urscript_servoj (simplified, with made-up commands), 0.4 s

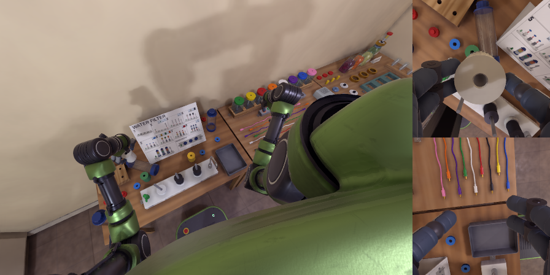R joints 47 9 119 18 -92 136, 410 -560 356, -4 -22 -97, -100 3 4, 53, tips 0 -35 145, 12 34 146, -12 34 146. L joints -5 3 124 22 -90 132, 522 159 353, 21 14 -97, 56 -83 0, 42, tips 0 30 145, 12 -29 147, -12 -29 147. Torso joints 841. Base. Camera 94 -32 1010, 45 -23 -87, -45 -89 0
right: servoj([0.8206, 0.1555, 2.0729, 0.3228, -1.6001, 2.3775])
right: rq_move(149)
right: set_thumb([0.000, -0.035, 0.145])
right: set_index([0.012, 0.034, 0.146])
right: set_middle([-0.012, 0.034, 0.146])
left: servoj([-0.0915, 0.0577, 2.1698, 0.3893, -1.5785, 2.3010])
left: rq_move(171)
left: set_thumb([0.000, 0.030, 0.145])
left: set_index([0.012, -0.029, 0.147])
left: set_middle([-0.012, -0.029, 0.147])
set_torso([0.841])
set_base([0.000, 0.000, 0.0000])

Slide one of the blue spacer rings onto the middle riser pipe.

right: servoj([0.6601, 0.0337, 2.0172, 0.4062, -1.5195, 2.2854])
right: rq_move(174)
right: set_thumb([0.000, -0.030, 0.145])
right: set_index([0.012, 0.031, 0.146])
right: set_middle([-0.012, 0.030, 0.146])
left: servoj([-0.1258, -0.2739, 2.3458, 0.4797, -1.4925, 2.1160])
left: rq_move(201)
left: set_thumb([0.000, 0.014, 0.141])
left: set_index([0.012, -0.017, 0.144])
left: set_middle([-0.012, -0.017, 0.144])
set_base([0.000, 0.000, -0.0004])
